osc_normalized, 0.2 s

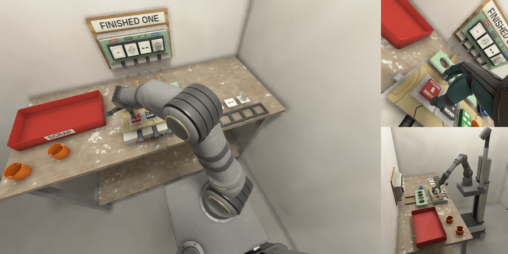R 522 229 111, 0 0 -100, 100 -1 0, 54, tips 13 6 105, 20 73 105, 5 72 105. Base. Camera 7 135 641, 54 -20 -82, -34 -94 0

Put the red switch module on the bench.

[-0.002, 0.003, -0.005, 0.000, 0.000, 0.000, -0.34, 0.000, 0.000, 0.000, 0.000, 0.000, 0.000, 0.000, 0.000, 0.000, 0.000, 0.000, 0.000]
